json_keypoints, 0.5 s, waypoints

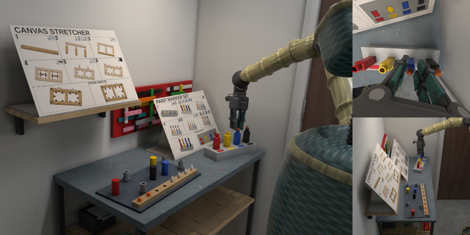R 776 -561 940, -1 0 -100, -34 -94 0, 24. Base. Camera -167 715 1368, 71 -65 -25, -66 -75 5
{"arm": {"points": [776.9, -561.5, 1059.5, 783.2, -540.9, 939.5, 768.6, -582.1, 939.6]}, "base": [0.0, 0.0, 0.000]}

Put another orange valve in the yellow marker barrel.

{"arm": {"points": [767.8, -526.6, 1085.3, 773.5, -505.5, 965.2, 760.2, -547.2, 965.3]}, "base": [0.1, 0.0, 0.000]}
